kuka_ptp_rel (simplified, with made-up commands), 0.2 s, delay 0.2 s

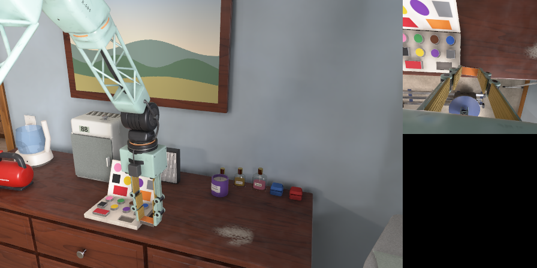R joints 2 41 103 -1 34 4, 813 -30 61, 3 -1 -100, -9 -100 1, 53. Torso joints 149. Camera 13 -477 660, 89 30 -33, 32 -95 1

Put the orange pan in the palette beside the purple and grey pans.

PTP_REL {A1 -3.06, A2 -0.05, A3 0.82, A4 -3.64, A5 -2.08, A6 4.55}
GRIP(45.2)
